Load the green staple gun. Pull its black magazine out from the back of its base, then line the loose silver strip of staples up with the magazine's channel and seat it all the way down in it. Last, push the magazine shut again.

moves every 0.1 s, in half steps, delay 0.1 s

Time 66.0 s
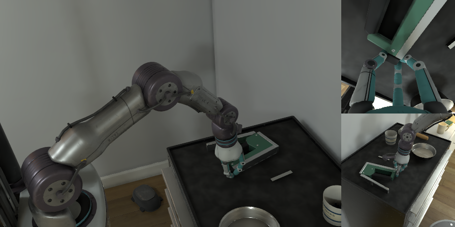C535 R520698456510599506554500416017t500471630i508504625m493504625e478602430

R456500469
R455500467
R453500468
R458500471
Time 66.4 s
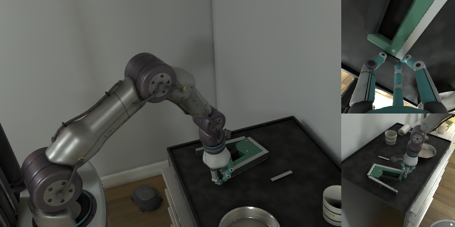C535 R512698451510599506554500416017t500471630i508504625m493504625e475595429

R467500475
R477500481
R487500489
hold
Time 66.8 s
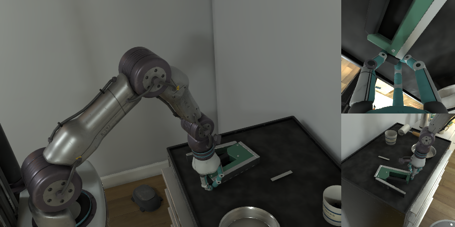C535 R505698447510599506554500416017t500471630i508504625m493504625e473592427

hold
hold
Rt500502498i497498497m501499497
Rt500490497i496497496m500500498
Rt500491496m499501498
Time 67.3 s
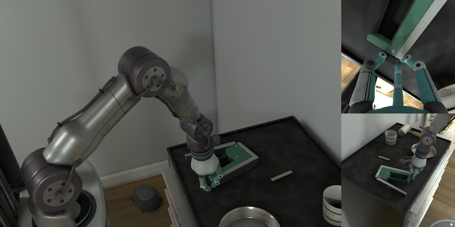C535 R504698446510599506555500416018t500469629i507504624m493504624e473591427

Rt500491495i494497495m501499497
Rt500485496i495497497m501499499
Rt500485499i496498499m501499500
Rt500494500i500500501m501499501
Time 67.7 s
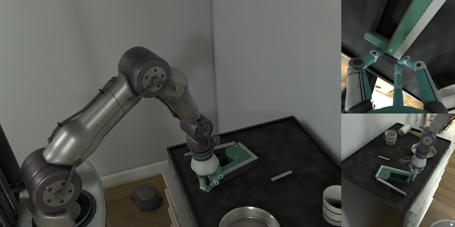C535 R504698446510599506555500416025t500455624i504502621m493504622e473592427

Rt500504500i502501502
Rt500509499
Rt500508499
hold
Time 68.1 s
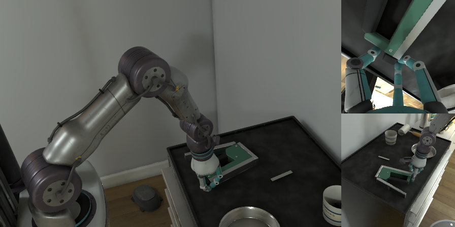C535 R504698446510599506555500416025t500456624i505503623m493504623e473592427

Rt500503500
R500500498
R503502497497500507500t500501500
R507502496493502512500
R509500496493502514500
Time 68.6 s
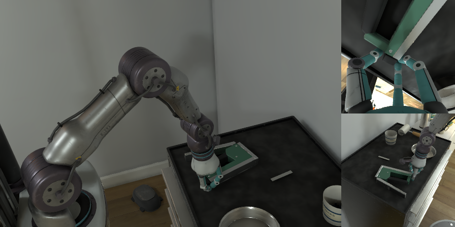C535 R504698446508600505555500416022t500460624i506503623m493504623e474592428

R507500496495500512500
R503500497497500507500
Rt500501500
Rt500502499
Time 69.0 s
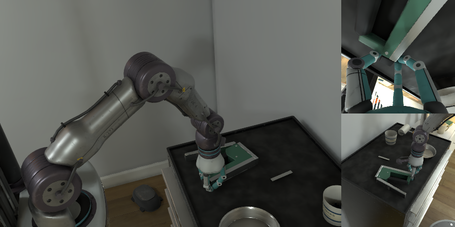C535 R506698446500600500554500416023t500460623i506503623m493504623e476595428

Rt500503499
R497500497500500500500t500503499
hold
R498498500
R497498505500498500500t500501500
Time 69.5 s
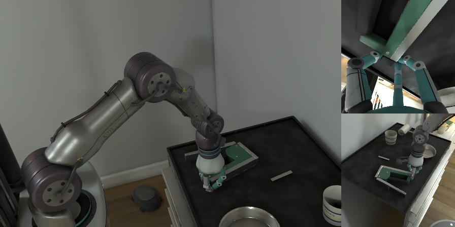C535 R506698446500600500554500416021t500462622i506503623m493504623e476595428

R497498505t500500501
Rt500498501
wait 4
R498500500i500500501
hold
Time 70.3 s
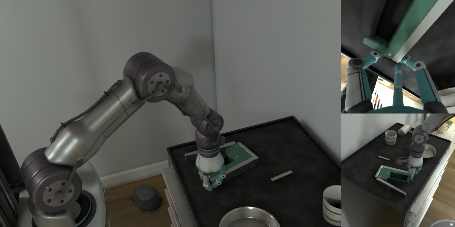C535 R505698447500600500555500416022t500461623i506503623m493504623e475595429

hold
Rt500499500
Ri499500499
Rt500508500i501500499
Rt500515502
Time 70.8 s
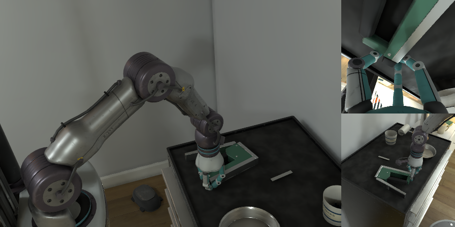C535 R505698447500600500555500416022t500461623i506504624m494504623e475596429

Rt500516502i500500499
Rt500514502i499499500
Rt500516500i497498499
Rt500519497i495497498m502499499
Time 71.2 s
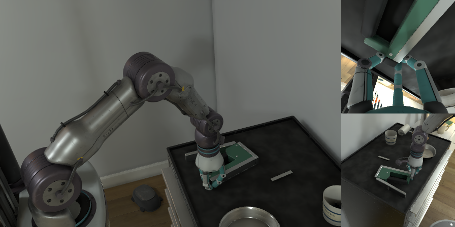C535 R505698447500600500555500416018t500469627i508505624m493504623e475596429

Rt500519497i493496497m503498499
Ri491495495m504497498
Ri489494494m506497497
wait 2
R499504496
R499506496499500502500
R497508495496500507500
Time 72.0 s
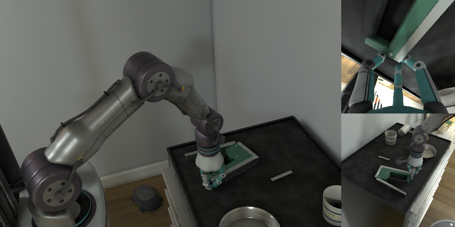C535 R505698447500600500555500416017t500470629i507504624m493504624e475595429

R495510495494500510500
R495510495493500512500
R495510495491500514500
R492510494490500517500
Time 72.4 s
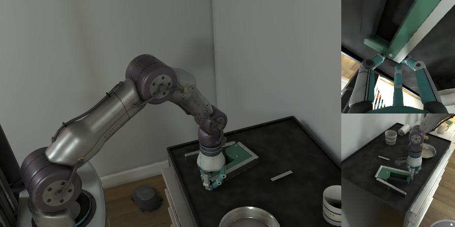C535 R505698447494600496555500416016t500470629i507504624m494504623e477598429

R491508496492500516500
R491508498494500510500
hold
R492508500499500502500
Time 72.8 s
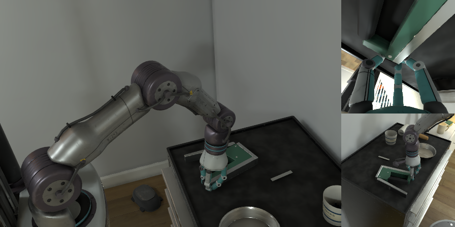C535 R505699446485598491555501417016t500470629i506503623m494503623e478602430

hold
hold
R492508500496500507500
R492508500491500514500
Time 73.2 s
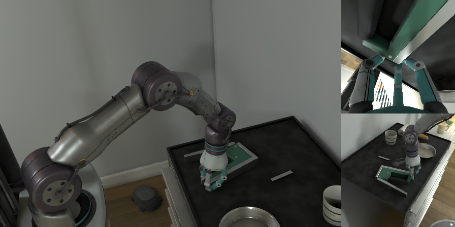C535 R505699446484598490555501417016t500470629i506503623m494503623e479603430

R492510502490500517500
R490510502490500517500
R490508502489500515500
R493508504491500512500i501501500m500500499
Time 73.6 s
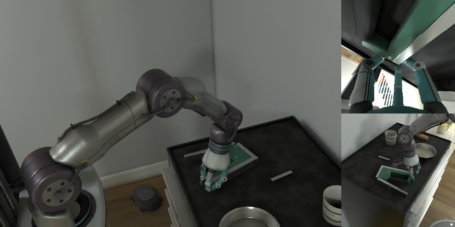C535 R504699445474595484555501417015t500469629i505503623m494503623e481609431

R493508504494500508500m500500499
Ri502501501m501500500
Ri502501501m502499500
Rm503498500
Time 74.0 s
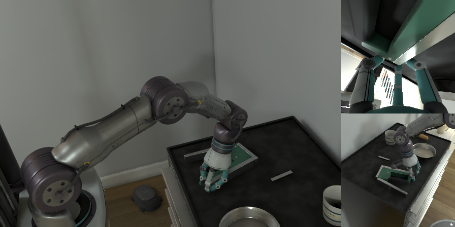C535 R504699445468593481555501416017t500470629i507504623m493504623e481613432

Ri500500501m504498499
R490504500
R486504495
R482504492
R477502489
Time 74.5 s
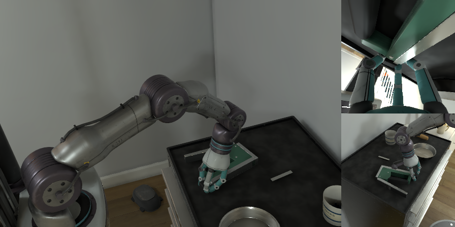C535 R502699444468593481555501416017t500470629i507504624m493504624e481611432

R476500487
R477500489
R481500490
R486500493
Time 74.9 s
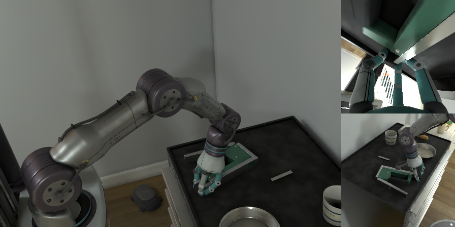C535 R499699442468593481555501416017t500470629i507504624m493504624e480608431

Ri497498498m501499498
Ri496498497m502499497
Ri494497496m503498496
Ri493496495m504498496
Rm505497497
Ri492495495m507496497
R494500501
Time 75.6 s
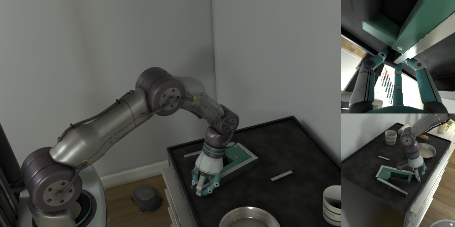C535 R498699442468593481555501416017t500470629i507504623m493504622e480607431

hold
hold
Rt500502499i502501500m498501500
Rt500479498i503502500m497502500
Rt500482498i504502500m496502500
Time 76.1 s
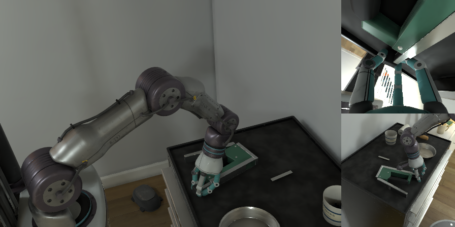C535 R498699442468593480555501416018t500469629i507504623m493504623e480607431

Rt500481497i504502500
Rt500481495m499500500
Rt500487496i500500501m501499500
Rt500493498i497498500m502499500
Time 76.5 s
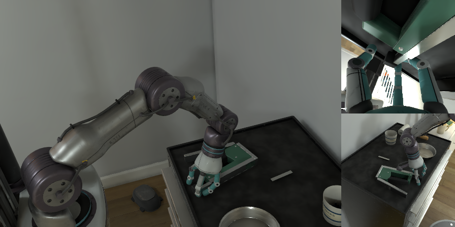C535 R497699442468593480555501416040t500444625i511506623m490506623e480607431

Ri494497500m503498500
Rt500501501i492496499m504498500
Ri492495499m502499500
Ri493496498m500500499
